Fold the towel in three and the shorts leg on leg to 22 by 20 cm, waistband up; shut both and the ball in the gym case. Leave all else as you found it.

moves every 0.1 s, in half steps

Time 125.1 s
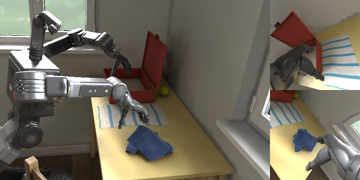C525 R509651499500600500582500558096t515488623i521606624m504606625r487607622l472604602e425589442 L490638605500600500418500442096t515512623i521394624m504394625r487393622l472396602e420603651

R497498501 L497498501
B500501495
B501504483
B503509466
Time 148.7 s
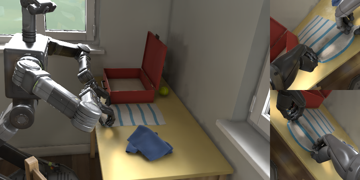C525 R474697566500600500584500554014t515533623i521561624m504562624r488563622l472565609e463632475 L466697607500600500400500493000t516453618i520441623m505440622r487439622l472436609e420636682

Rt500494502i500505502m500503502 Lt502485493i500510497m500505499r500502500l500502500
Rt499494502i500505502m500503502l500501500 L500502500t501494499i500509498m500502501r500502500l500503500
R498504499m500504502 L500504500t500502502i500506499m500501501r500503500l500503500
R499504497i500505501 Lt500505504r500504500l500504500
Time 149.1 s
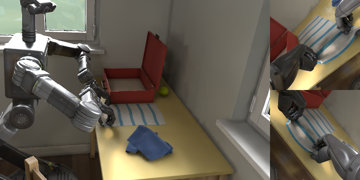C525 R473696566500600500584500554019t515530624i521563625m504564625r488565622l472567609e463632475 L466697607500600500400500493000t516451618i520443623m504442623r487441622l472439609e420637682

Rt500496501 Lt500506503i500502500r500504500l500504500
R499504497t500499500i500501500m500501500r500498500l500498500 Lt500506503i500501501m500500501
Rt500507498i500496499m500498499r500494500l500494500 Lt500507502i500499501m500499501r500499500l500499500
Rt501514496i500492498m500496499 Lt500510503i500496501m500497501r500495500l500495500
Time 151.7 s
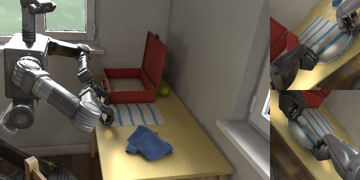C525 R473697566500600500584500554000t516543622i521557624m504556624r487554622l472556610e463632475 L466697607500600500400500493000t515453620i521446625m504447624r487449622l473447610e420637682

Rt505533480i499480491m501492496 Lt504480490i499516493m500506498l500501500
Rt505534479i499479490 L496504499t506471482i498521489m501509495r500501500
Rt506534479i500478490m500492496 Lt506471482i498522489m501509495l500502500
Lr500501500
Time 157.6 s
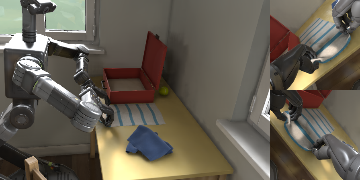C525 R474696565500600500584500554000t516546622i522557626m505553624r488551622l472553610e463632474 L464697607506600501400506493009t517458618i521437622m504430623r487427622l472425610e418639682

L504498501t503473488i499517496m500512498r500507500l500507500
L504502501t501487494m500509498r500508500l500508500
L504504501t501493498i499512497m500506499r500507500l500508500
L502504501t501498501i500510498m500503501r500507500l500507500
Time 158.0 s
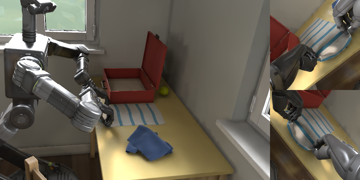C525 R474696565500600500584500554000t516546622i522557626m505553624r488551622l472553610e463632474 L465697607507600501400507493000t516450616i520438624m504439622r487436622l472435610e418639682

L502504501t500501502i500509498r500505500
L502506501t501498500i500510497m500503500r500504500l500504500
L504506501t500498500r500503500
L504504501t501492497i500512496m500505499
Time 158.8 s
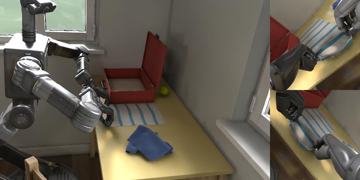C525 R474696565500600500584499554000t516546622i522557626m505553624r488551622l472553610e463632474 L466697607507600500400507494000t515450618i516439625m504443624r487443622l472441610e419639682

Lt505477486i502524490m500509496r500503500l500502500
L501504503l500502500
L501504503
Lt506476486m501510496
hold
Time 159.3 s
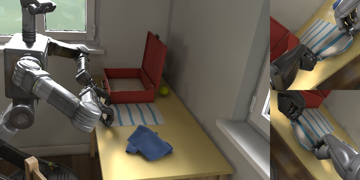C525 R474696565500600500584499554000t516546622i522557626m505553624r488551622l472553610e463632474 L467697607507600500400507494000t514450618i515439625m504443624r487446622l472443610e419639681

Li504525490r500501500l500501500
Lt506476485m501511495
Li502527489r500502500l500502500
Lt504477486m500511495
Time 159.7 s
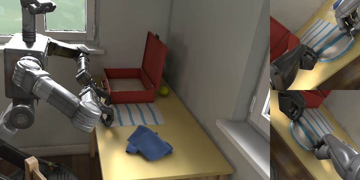C525 R474696565500600500584500554000t516546622i522557626m505553624r488551622l472553610e463632474 L467697607507600500401508493000t516447617i523441626m505443625r487447622l472445610e419639681

Lt504478486
Li499525489m501512495r500501500l500501500
Lt506477485i500526488m501513494r500502500l500502500
hold
Li499526488
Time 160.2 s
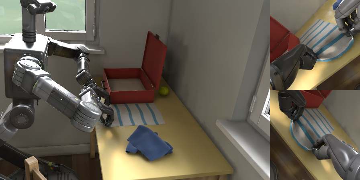C525 R474696565500600500584500554000t516546622i522557626m505553624r488551622l472553610e463632474 L467697607508600500401508494000t514446618i520441626m503443625r487449622l472447610e419639681

Lt506477485
L497504503
R500494500 L497498501
R502488501502500501500 L498492499t505476485
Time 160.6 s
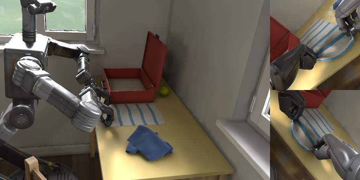C525 R474696565500600500584500554000t516546622i522557626m505553624r488551622l472553610e463632474 L467696607507600501400507493000t515446618i521441626m502444625r487450622l472447610e419639682

R504482501 L500486500501498504500i498527488
R504478501504500501500 L502478501m502513494r500501500l501501500
R504476501503500503500 L504474501501500504500t505476484i498527487
R506474502503502503500 L506472502499500504500i498527487
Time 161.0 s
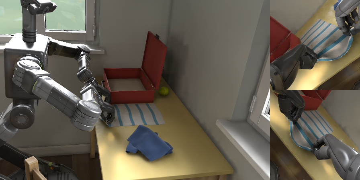C525 R475692566499600503584500554000t516546622i522557626m505553624r488551622l472553610e463630473 L468693607504600501400504493000t515446619i521441626m502445626r487450622l473448610e420637681

R510472501503502503500 L508472501500498506500t505475483m503513493r500501500l500501499
R512472502505502504500 L510472501500498506500i498528487
R516470503505502504500 L514470502499498508500
R518472504504502506500 L516472503499498510500
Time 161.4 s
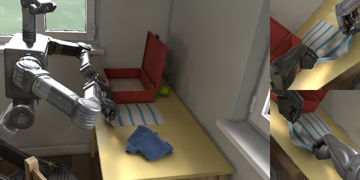C525 R477687566496600506585500553000t516546622i522557626m505553624r488551622l472553610e463627472 L470687608499600500400499491000t515446619i522441627m503445626r487451622l473449609e422634681

R522472505504502508500 L522470505499498510500
R528472505503504509500 L523472505499498510500e516472497
R532474506503506511500e509474505 L529472507499498510500
R534476507503506511500 L532478506498500512500
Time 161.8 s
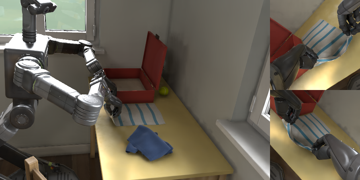C525 R483682568489599508586505550000t516546622i522557626m505553624r488551622l472553610e464623472 L475682609492600500401492490000t515446619i522441627m503445626r487451622l473449609e425629681

R534482507501506511500 L534484507498500512500
R534488507500504513500 L534488507498498512500
R536494507500504513500 L533492508498498512500
R536498507502506513500 L535496509498498512500
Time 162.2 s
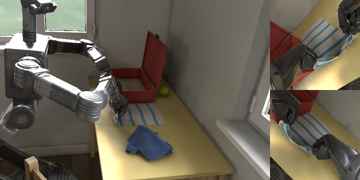C525 R489680569482598509587512548000t516547622i522557626m505553624r488551622l472553610e466621474 L481680610484599498402484490000t515446619i522441627m503445626r487451622l473449609e428626679

R537498508502506513500 L537498510498498512500
R537498508502506513500 L536500507498498512500
R537500508500506513500 L536500507498498512500
R536502507500506513500 L534502507498500512500
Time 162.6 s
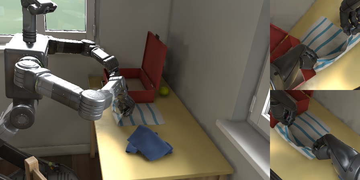C525 R498680570472595511587521544000t516547622i522557626m505553624r488551622l472553610e468621478 L490681611474597497404474489000t515446619i522442627m503445626r487451622l473449609e431626675

R534502507501506511500 L534502507499500510500
R532504506501506511500 L531504508499500510500
R532512506501506511500e509502524 L531510508499500510500e518494476
R530518505501506509500 L529518507499500510500
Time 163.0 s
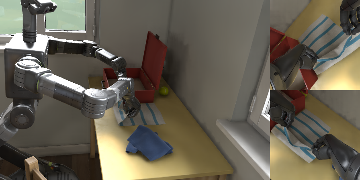C525 R504682572465593513587528540000t516547622i522557626m505553624r488551622l472553610e470621482 L496683613466594496407466489000t515446619i522441627m503445626r487451622l473449609e434625671

R528522505501506509500 L527522507499500508500
R525526506501504509500 L523526505499500508500
R523524505500504506500 L522524505500500506500
R517522505499502504500 L517522505500500506500
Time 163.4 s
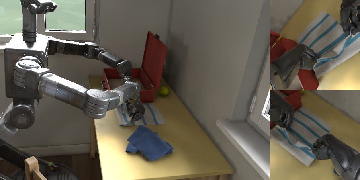C525 R510687573460590514587532538000t516547622i522557626m505553624r488551622l472553610e471624487 L501688614461592496409461489000t515446619i522441627m503445626r487451622l473449609e437627666

R513518504499500504500 L513520504
R511516504499500504500 L511518504499500504500
R510516501 L510518503
R508514502499500502500 L508516502499498502500
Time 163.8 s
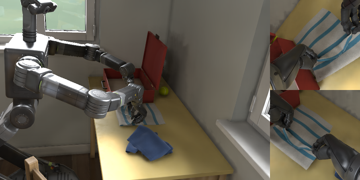C525 R512691573458590513586535538000t516547622i522557626m505553624r488551622l472553610e471626490 L504692615459591495410458489000t515446619i522441627m503445626r487451622l473449609e439628663

R506512502 L504514499
R504508501 L502508501499500502500
R500504500498500499500 L499504502
hold
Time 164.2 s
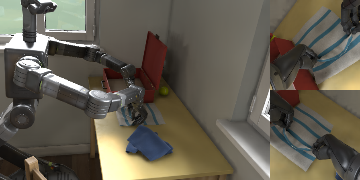C525 R513693574457589513585536538000t516547622i522557626m505553624r488551622l472553610e472627491 L504694615457590495410457489000t515446619i522441627m503445626r487451622l473449609e439630662

L498498499
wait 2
R498494499500502500500 L497494501
R499492497500506500500 L499492502501500498500
R501488496501508498500 L499488502501498496500
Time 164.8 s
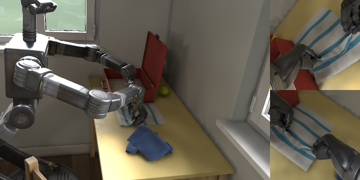C525 R513692573457589513586536536000t516547622i522557626m505553624r488551622l472553610e472627491 L504693615458591495410458489000t515446619i522441627m503445626r487451622l473449609e439629662

R499488496503510499500 L499486502501498496500
R499486496503512499500 L499484504502498494500
R502488494501516498500 L499482504502498494500
R504488495501516496500 L499484502500496494500
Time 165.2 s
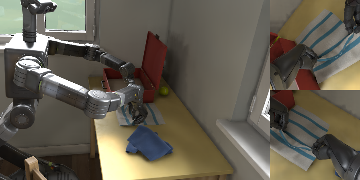C525 R514690573460590518589534529000t516547622i522557626m505553624r488551622l472553610e471626489 L505691615461592495409461488000t515447619i522441627m503445626r487451622l473449609e439628664

R502490494501516496500e501490492 L501486503500496494500
R504492495501516496500 L503490503502496494500
R503492497501516498500 L503492505501496496500
R505494497501518498500 L503494505501496496500
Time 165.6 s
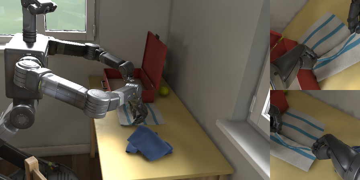C525 R515689572464590523593532519000t516547622i523558626m505553624r488551622l472553610e471624487 L506689616465593495408464485000t515447619i522441627m503445626r487451622l473449609e438628665

R503496497501518496500 L504496506500496494500
R505500497499516496500 L505500504
R505502497499516496500 L505504504501498496500
R506504500499514496500 L506506502501496496500
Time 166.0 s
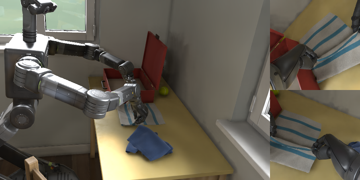C525 R516689571468591526595530510000t516547622i523558626m505553624r488551622l472553610e471624487 L507689617467594494407467483000t515447619i522441627m503445626r487451622l473449609e438628665

R504506499501514496500 L506506502
R504504499501512498500 L506506502501498498500
R504504499501508498500 L503504503501498498500
L501502503
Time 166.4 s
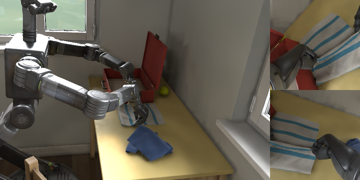C525 R518690571473592530596528501000t516547622i523558626m505553624r488551622l472553610e471625487 L509691617469595494407469481000t515447619i522441627m503445626r487451622l473449609e438629665

R499500502500502500500
R497498501
hold
hold
R498498499499500497500 L498498499501500498500
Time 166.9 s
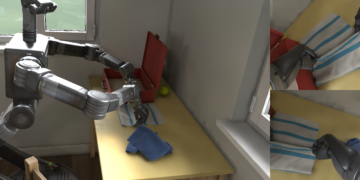C525 R518691572473592530596528500000t516547622i523558626m505553624r488551622l472553610e471626487 L509691617470595494407469481000t515447619i522441627m503445626r487451622l473449609e438629665

Rt505532479 L497500501
R498498499499498497500t503524486i497480491m500494497r500501500l500501500 L497500501501500498500t504483491i498522491m501510495r500498500l500498501
R500500500499496496500t500505498i498491497m499500500r500505500l500505500 L499500502499500496500t501502501i499511496m501503498r500494500l499494501
R499500502497496495500t500491502i500499499m499504501r500507500 L500500500t500515505i499502498m501498499r500492500l500494500
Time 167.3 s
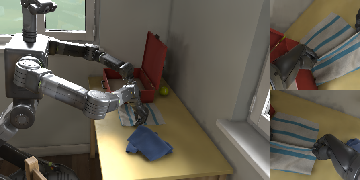C525 R518691572475592529596526501000t514546622i520558626m504553624r488552622l472555609e471626487 L509691617471596494406471481000t515447619i522441627m503445626r487449622l472447610e438629665

R499500502497498495500t501488503i501500500m500505502r500506500l500506500 L500500500501502496500t500517505l500495500
R499498502497496495500t500487502i500501499m500505501r500504500l500505500 L500500500501502496500t500521506i498500499m501497499r500495500l500494500
R500500500499496496500t500492501i500502500r500503500 L500500500500502494500t500511502
R502500501498496493500i500503500m500503500r500503500l500503500 L500502500500500494500t500505500i500497500m500497500r500496500l500495500
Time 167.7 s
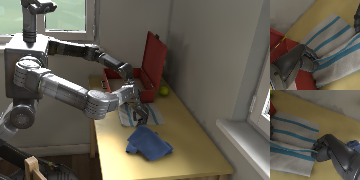C525 R519691572477594527597523503011t515533624i521559625m504559625r488559622l472561609e471626488 L509692617474596495405474481011t515468625i520442625m504441625r487441622l472439609e437630666

R501500503498496493500i500503500m500503500r500503500l500503500 L500500500500500494500t500500499
R501500503498494493500t500498500i500503500m500503500r500503500l500503500 L502500501502500494500t500501500i501496500m500497500r500496500l500497500e499496502
R503500503498494493500i500503500r500503500l500503500 L503500503502502494500m500497500l500497500e499494502
R503500503496492492500t500497500i500504500m500503500r500504500l500504500 L504500501502502494500t500504500i500495500m500496500r500496500l500496500
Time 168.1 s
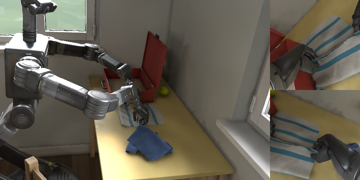C525 R520692572480595525598519506017t515531624i521562625m504563625r487563622l472565610e471626488 L510692618478597496404478482016t515469625i521438625m504438625r487437622l472435609e437629666

R503500503496492492500 L504500501501502492500t500502500i500498500r500498500l500498500
R503500503496492492500t500496500i500504500m500504500r500504500l500504500 L502502501501500492500t500504500i500496500m500496500r500496500l500496500
R505500504498494493500i500502500r500502500l500502500 L504500501502500492500t500502500i500498500l500498500
R505500504498492493500t500495500i500504500m500504500r500504500l500504500 L506500502502500492500t500505500i500495500m500495500r500495500l500495500
